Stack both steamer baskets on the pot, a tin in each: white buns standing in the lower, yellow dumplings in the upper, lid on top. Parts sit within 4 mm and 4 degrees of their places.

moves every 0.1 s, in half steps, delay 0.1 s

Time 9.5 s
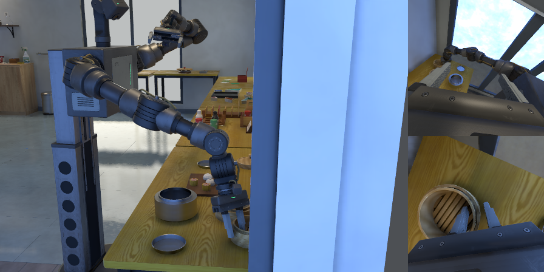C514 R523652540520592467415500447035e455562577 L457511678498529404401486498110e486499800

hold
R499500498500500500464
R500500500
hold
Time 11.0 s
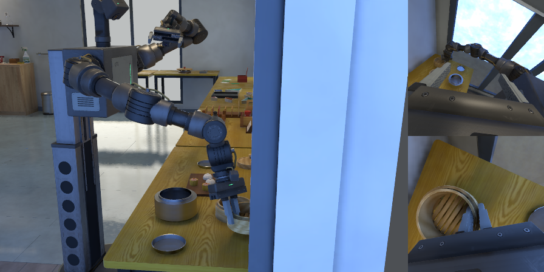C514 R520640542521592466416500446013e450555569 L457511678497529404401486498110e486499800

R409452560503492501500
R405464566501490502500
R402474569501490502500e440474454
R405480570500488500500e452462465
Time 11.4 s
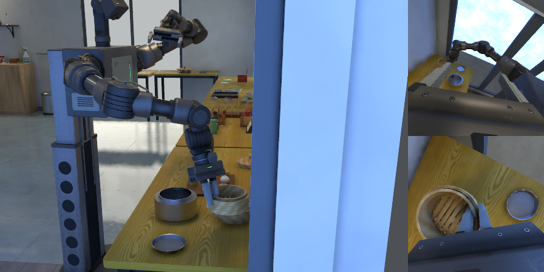C514 R503631553523592468419500442013e436548555 L457511678497529404401486498110e486499800

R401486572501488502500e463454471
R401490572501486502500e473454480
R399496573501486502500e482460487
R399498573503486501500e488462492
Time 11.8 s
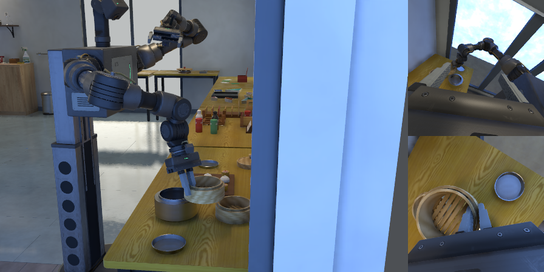C514 R485628567526592470424500435013e428541549 L457511678497529404401486498110e486499800

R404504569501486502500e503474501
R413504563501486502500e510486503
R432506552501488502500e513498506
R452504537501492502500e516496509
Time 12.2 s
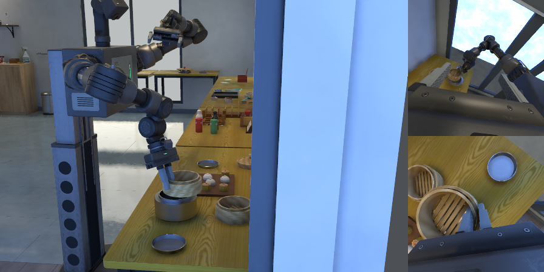C514 R467628579529592472430500428013e428535549 L457511678498529404401486498110e486499800

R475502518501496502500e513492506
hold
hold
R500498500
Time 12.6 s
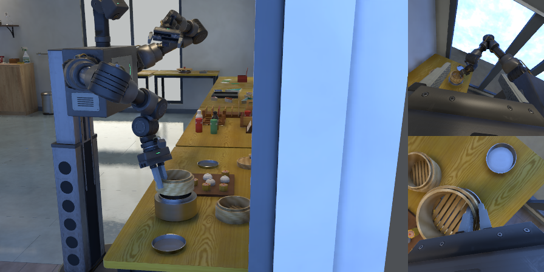C514 R463628583528592473432500426013e430535550 L457511678498529404401486498110e486499800

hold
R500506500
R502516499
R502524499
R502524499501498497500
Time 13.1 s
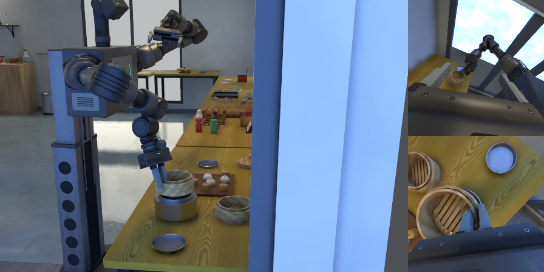C514 R463630582528592473432499426013e430535550 L457511678498529404401486498110e486499800

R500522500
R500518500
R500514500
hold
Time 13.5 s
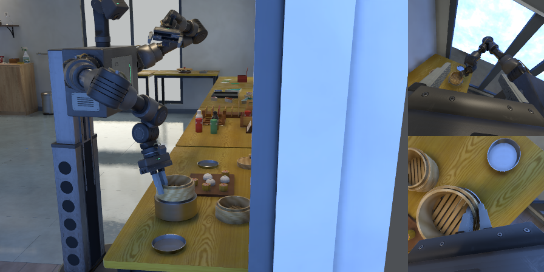C514 R463634582529592474433500426013e429539550 L457511678498529404401486498110e486499800

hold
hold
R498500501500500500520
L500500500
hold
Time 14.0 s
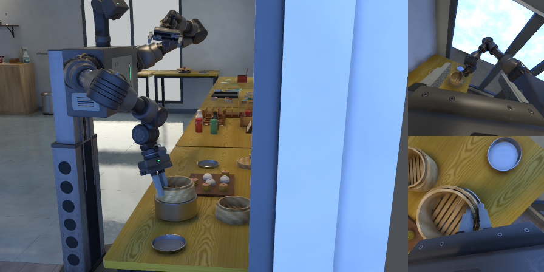C514 R463635582529592474433500426013e429540550 L457511678498529404401486498110e486499800

hold
R500496500
R500480500
R503458497
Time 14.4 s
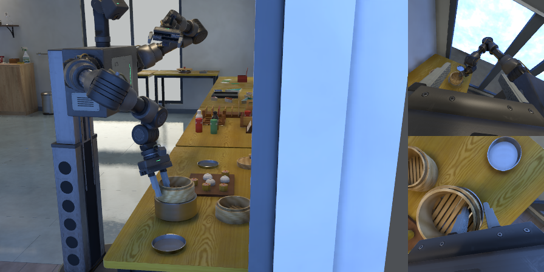C514 R463635582529592474433500426033e429540550 L457511678498529404401486498110e486499800

R512436481501500504500
R522428457505500507500
R536452426508498510500
R543488405511496513529
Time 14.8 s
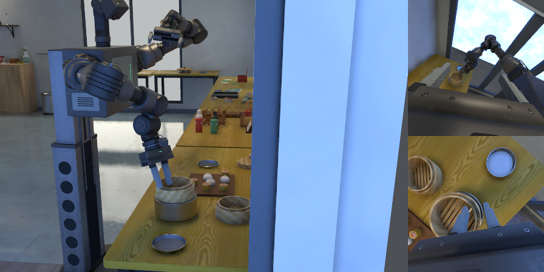C514 R465625579527593475433500426033e424533547 L457511678498529404401486498110e486499800

R538528391515494516500e445506478
R527550391517494517500
R512566397518494519500
R501574406517494521500
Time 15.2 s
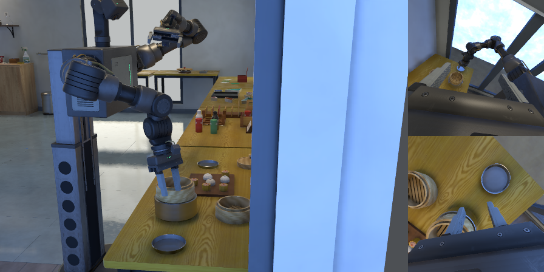C514 R472627560518597484435500424057e413533543 L457511678498529404401486498110e486499800

R492578411517494521500
R489576421516494520500
R488564436512496515500
R490544457506496511500
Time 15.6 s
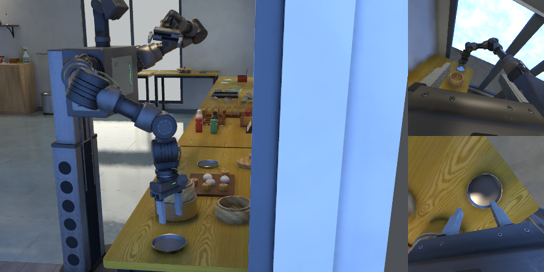C514 R472641543505600497438500421062e417539544 L457511678498529404401486498110e486499800

R493522477502498506500
hold
hold
hold
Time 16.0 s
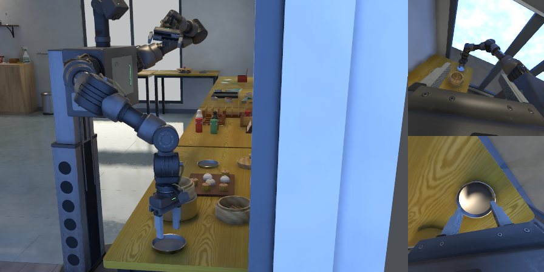C514 R470647537500600500439500420062e421543546 L457511678498529404401486498110e486499800

hold
R502512499
R502524499
R503540501
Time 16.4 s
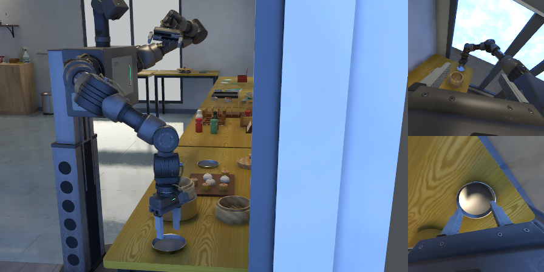C514 R470648537500600500439500420062e421543546 L457511678498529404401486498110e486499800

R503544501
R500540500
R500530500500500500514
R500516500
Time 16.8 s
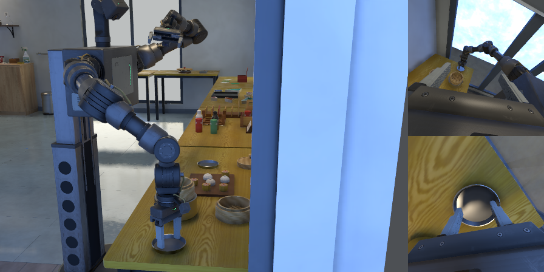C514 R471656537500600500439500420062e423548547 L457511678498529404401486498110e486499800

hold
R500502500
hold
hold
R500482500
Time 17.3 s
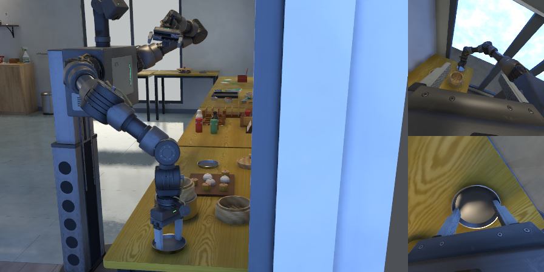C514 R471657537500600500439500420074e424549548 L457511678498529404401486498110e486499800

R500456500
R500420506e475448484
R499396515e472436483
R498386535500498500500e470432484
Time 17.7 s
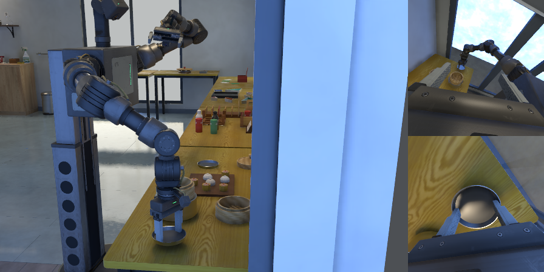C514 R471648537500600500439500420074e422545546 L457511678498529404401486498110e486499800

R502390555
R501408581500496500500
R503428599500496500500
R504452616501494502500
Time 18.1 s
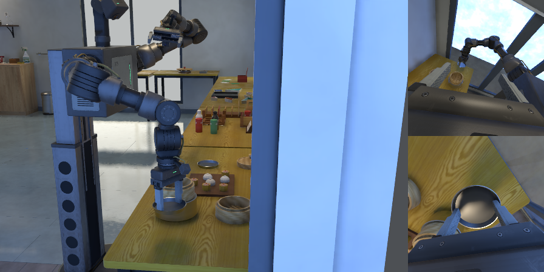C514 R471628549501600499441500419074e416533544 L457511678498529404401486498110e486499800

R505468625
R504484629501496502500e546486521
R502492628500496500500e556488528
R502498623502494499500
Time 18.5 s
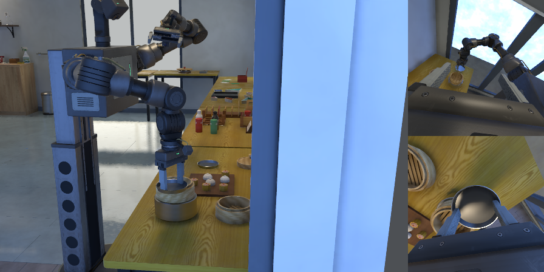C514 R472623572500600499443499418074e421530546 L457511678498529404401486498110e486499800

R503500614503494501500
R503504591
R501504566
R500504534500498500500
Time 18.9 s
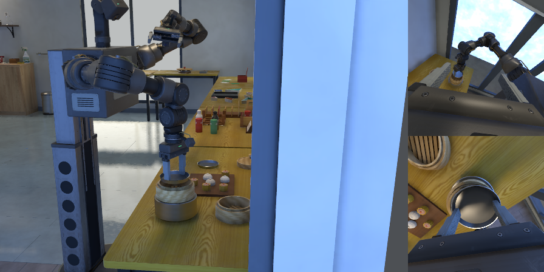C514 R472623592500600500446500416074e432529552 L457511678498529404401486498110e486500800

R499500515
hold
hold
hold
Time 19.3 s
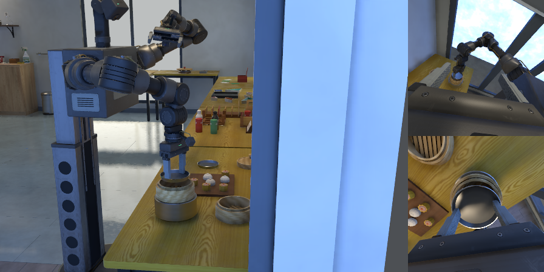C514 R472623595500600500446500416074e435530554 L457511678498529404401486498110e486500800

hold
R502510499
R501520497
R501534497501500502500
R500540500
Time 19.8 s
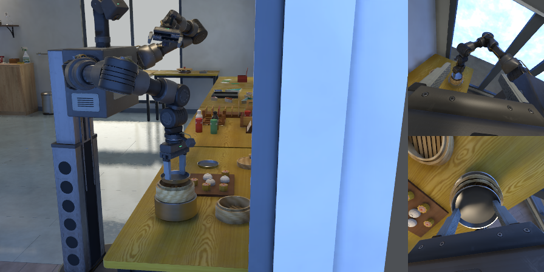C514 R472625595500600500446500416074e435531554 L457511678498529404401486498110e486500800

R500544500
R500542500
R500534500
R498526501
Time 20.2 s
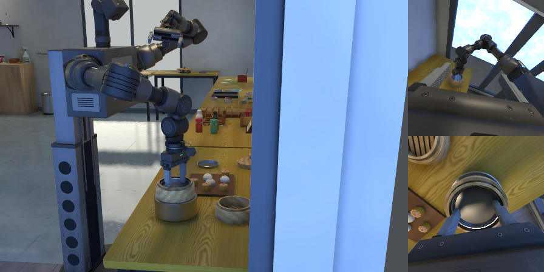C514 R472633594499600500446500416074e437536555 L457511678498529404401486498110e486500800

hold
hold
hold
R501500502500500500490
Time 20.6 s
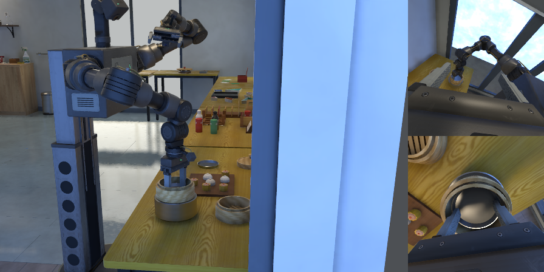C514 R472636595499600500446500416074e437538555 L457511678498529404401486498110e486500800

hold
hold
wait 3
R500480500e497482499
R501458502e496466495
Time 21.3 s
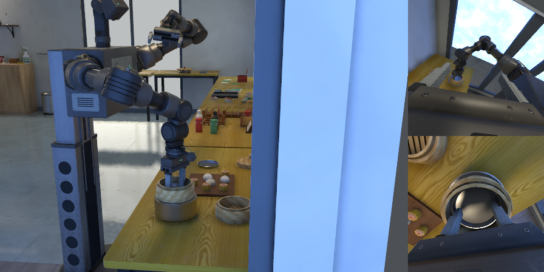C514 R472636595499600500446500416064e437538555 L457511678498529404401486498110e486500800

R507428512499500498500
R514418531499498496500
R530426561495494493500
R541452585494490489482
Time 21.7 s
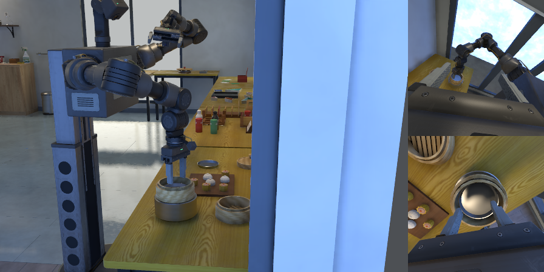C514 R473625597501600500447500415064e438531555 L457511678498529404401486498110e486499800

R549488601493488488500
R551514605493488488500e586504585
R550534603493488488500e588518597
R552542602493488488500e579526596
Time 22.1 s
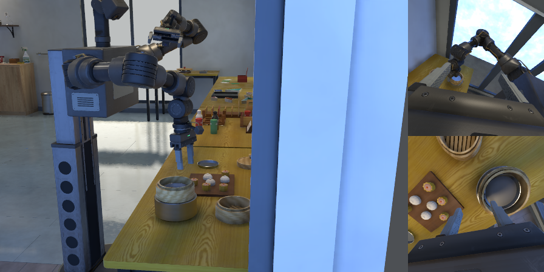C514 R482620615508600496453500412064e451528568 L457511678498529404401486498110e486499800

R549546601495488487500e569536596
R546552598495488487500e564544600
R548552599495490487500e555542601
R548554597495490487500
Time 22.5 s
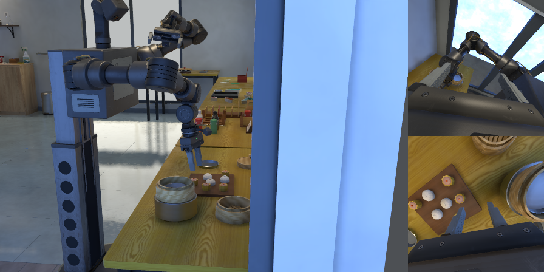C514 R491629634516598493460500408046e465534587 L457511678498529404401486498110e486500800

R544558592497490486500
R540552583497490486500
R533540564496492491500
R523528545497494493500
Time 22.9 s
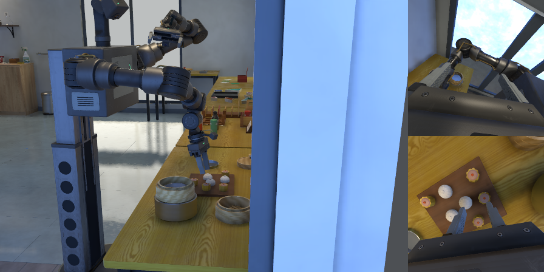C514 R500639652525596491466500406046e473543606 L457511678498529404401486498110e486499800

R514516525
hold
hold
hold
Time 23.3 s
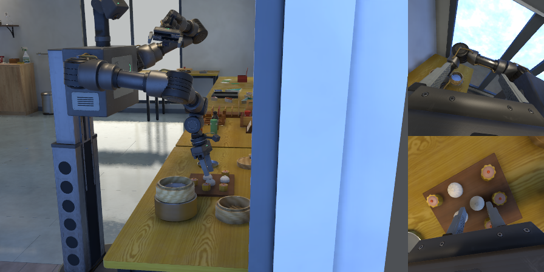C514 R503643658528596491468500405046e474546613 L457511678498529404401486498110e486499800

hold
R505522496
R509546495501500502497
R512558493
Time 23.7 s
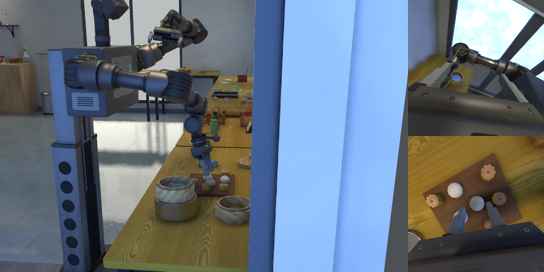C514 R503644658528595491468500405046e474547613 L457511678498529404401486498110e486499800

R513548495500498500497
R507528497
R502512499499500498497
R500502500
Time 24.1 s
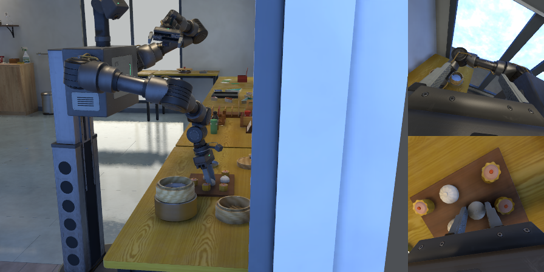C514 R505653657527596491469500405040e473554613 L457511678498529404401486498110e486499800

hold
hold
hold
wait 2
R500480500
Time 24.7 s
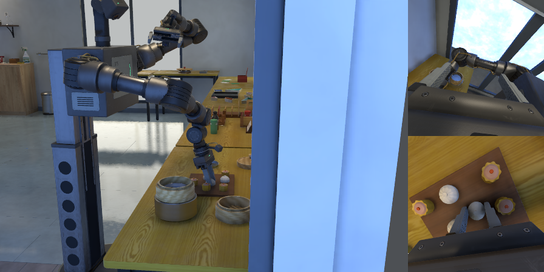C514 R505654657528596491469500405038e473554614 L457511678498529404401486498110e486499800

R499458498
R495426491e505442479
R485408478e502426465
R473402457500502500500e495418446
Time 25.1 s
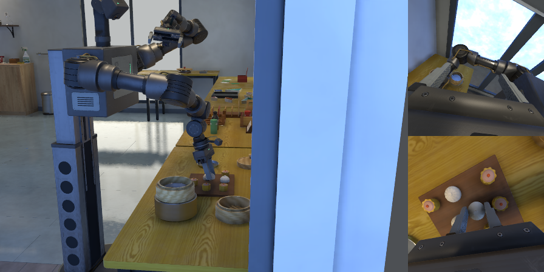C514 R505645656528596491469500405037e474549612 L457511678498529404401486498110e486499800

R462408440
R451422422501502502500
R445436412501504502500e467428418
R439454401e457432414
